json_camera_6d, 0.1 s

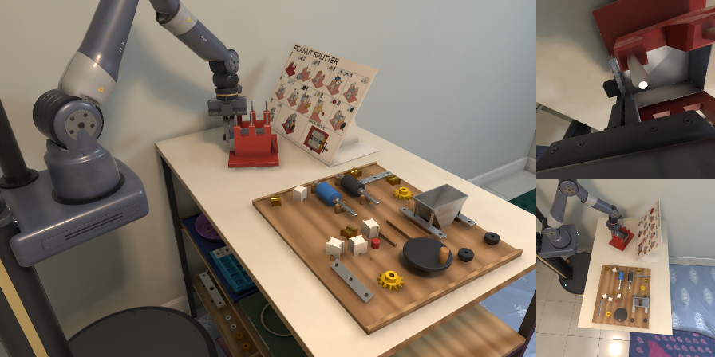R -115 -123 1221, 4 94 34, 100 -4 -1, 2. Base. Camera 1423, -3 -86 -51
{"arm": {"position": [-0.115, -0.123, 1.221], "rotation": [-0.001, -0.345, 0.939, 0.999, -0.041, -0.014], "gripper": 0.002}, "base": [0.000, 0.000, 0.000]}

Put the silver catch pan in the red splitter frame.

{"arm": {"position": [-0.107, -0.115, 1.227], "rotation": [0.000, -0.347, 0.938, 0.999, -0.044, -0.016], "gripper": 0.000}, "base": [0.000, 0.000, 0.000]}
